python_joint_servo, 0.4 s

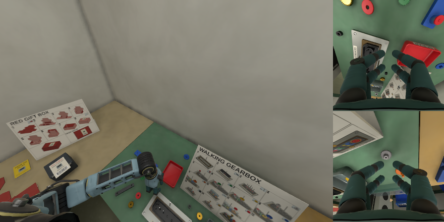R joints 53 92 -123 114 -102 33 -26, 128 -374 54, -22 22 -95, -70 -72 -1, 17, tips 19 -17 131, 19 17 131, -19 17 131, -19 -17 131. L joints 11 37 -52 117 -142 87 50, 307 101 110, -4 -16 -99, 99 -12 -2, 14, tips 19 15 131, 19 -15 131, -19 -15 131, -19 15 131. Torso joints 830. Base. Camera 135 15 779, 74 15 -65, 20 -98 0
right.servo_j([0.918, 1.603, -2.138, 1.988, -1.783, 0.579, -0.452])
right.gripper.move(0.017)
right.move_thumb(0.019, -0.017, 0.131)
right.move_index(0.019, 0.017, 0.131)
right.move_middle(-0.019, 0.017, 0.131)
right.move_ring(-0.019, -0.017, 0.131)
left.servo_j([0.199, 0.642, -0.902, 2.046, -2.478, 1.519, 0.868])
left.gripper.move(0.014)
left.move_thumb(0.019, 0.015, 0.131)
left.move_index(0.019, -0.015, 0.131)
left.move_middle(-0.019, -0.015, 0.131)
left.move_ring(-0.019, 0.015, 0.131)
torso.move(0.830)
base.move(0.000, 0.000, 0.000)

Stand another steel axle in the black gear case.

right.gripper.move(0.018)
left.servo_j([0.261, 0.672, -0.716, 1.778, -2.338, 1.394, 0.856])
left.move_index(0.019, -0.014, 0.131)
left.move_middle(-0.019, -0.014, 0.131)
left.move_ring(-0.019, 0.014, 0.131)
